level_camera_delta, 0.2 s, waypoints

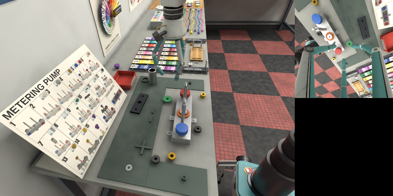R 67 373 557, 1 100 0, -31 0 95, 60, tips 0 -37 199, 31 18 199, -32 19 199. Base. Camera 550, -5 66 75, 100 7 0

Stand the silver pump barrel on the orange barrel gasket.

R471520561501500500501t500500500m500500500 B500500500
